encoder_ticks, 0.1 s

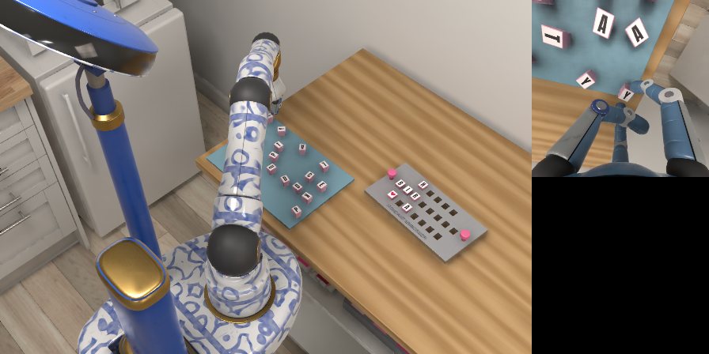R joints -41 63 2 52 -3 65 -32, 522 419 43, 0 -1 -100, 25 97 -1, 36, tips 0 29 102, 22 12 147, -22 13 147. Torso joints 581. Base. Camera -415 -717 1513, 40 50 -76, 75 -66 -5
1579,2766,2075,2645,2019,2784,1684,36,0,29,102,22,12,147,-22,13,147,581,0,0,2048

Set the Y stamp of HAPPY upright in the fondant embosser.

1579,2769,2075,2646,2019,2780,1685,37,0,28,102,22,12,147,-22,13,147,581,0,0,2048
